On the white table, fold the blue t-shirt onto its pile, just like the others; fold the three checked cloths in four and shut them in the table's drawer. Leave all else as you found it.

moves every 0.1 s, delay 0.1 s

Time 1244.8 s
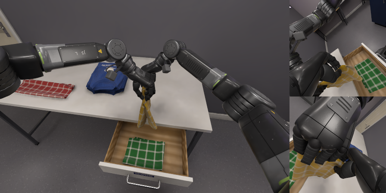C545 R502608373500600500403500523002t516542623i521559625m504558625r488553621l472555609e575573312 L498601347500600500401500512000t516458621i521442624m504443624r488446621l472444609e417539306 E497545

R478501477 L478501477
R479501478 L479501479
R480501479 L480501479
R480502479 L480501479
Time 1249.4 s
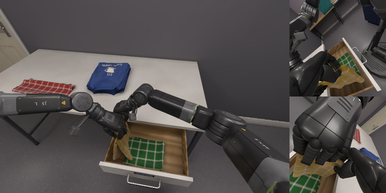C545 R473642348500600500403500523002t516542623i521559625m504558625r488553621l472555609e565594307 L469635322500600500401500512000t516458621i521442624m504443624r488446621l472444609e388553290 E497545

hold
hold
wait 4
R501500499 L501500499500500501500
R501505499501500504500 L502505499500500504500
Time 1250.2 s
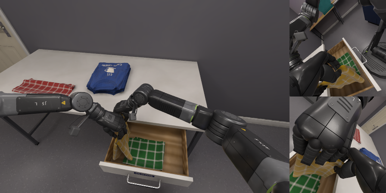C545 R473642348500600500403500523002t516542623i521559625m504558625r488553621l472555609e565594307 L469635322500600500401500512000t516458621i521442624m504443624r488446621l472444609e388553290 E497545

R502510499502500507500 L504510499501500508500
R504512499502500509500 L507512499501500510500
R506510499502500510500 L508510498501500510500
R509507498502500509500 L509507498501500508500
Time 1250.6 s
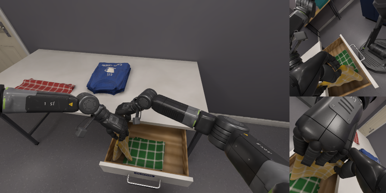C545 R473646348490600502403490522002t516542623i521559625m504558625r488553621l472555609e568598304 L471639322490599501401490512000t516458621i521442624m504443624r488446621l472444609e393550294 E497545

R510504497502500506500 L511505497502500506500
R512502497502500505500 L514503496502500505500e521490513
R514501497502500505500 L515501496501500505500e523488513
R516501497501501505500e518503493 L516500497501500505500
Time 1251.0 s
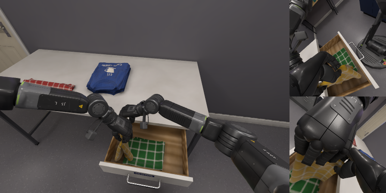C545 R477648347481598505404481522002t516542623i521559625m504558625r488553621l472555609e574602300 L475641321481598503403481512000t516458621i521442624m504443624r488446621l472444609e401547299 E497545

R515500497501500505500 L517500497501500505500
R514500497501500505500 L517500496501500505500
R514501496501500505500 L516501497500500504500
R515502496 L515502497500500503500
